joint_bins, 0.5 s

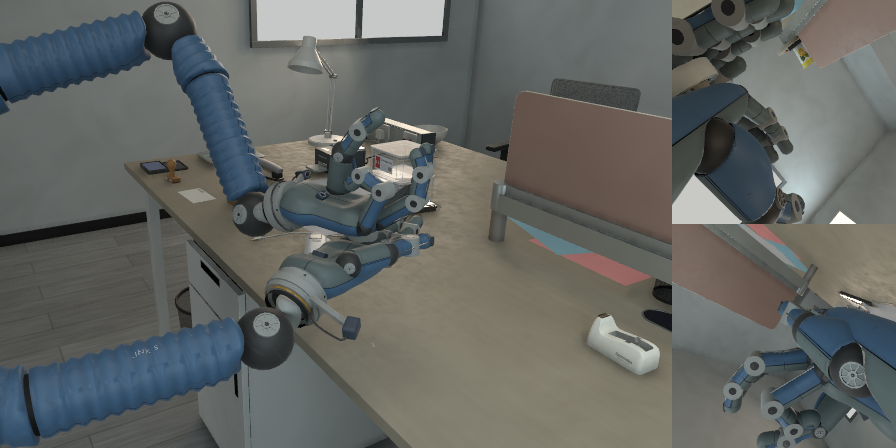R joints 54 -14 139 44 147 37 -113, 837 332 349, 18 49 85, 25 82 -52, 46, tips 92 165 119, 46 229 154, 8 245 161, -31 232 154. L joints 115 40 27 100 -51 73 161, 856 334 408, 46 -19 87, -83 25 50, 64, tips 27 -30 198, 42 -120 200, 11 -120 199, -18 -64 107. Torso joints 179. Camera 968 -557 625, -21 91 -37, 97 23 2

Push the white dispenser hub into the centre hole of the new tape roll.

128 128 128 132 128 123 132 76 128 128 128 128 128 128 128 127 129 128 127 129 119 126 131 122 124 137 130 105 128 128 128 128 128 128 128 128 128 128 128 128 128
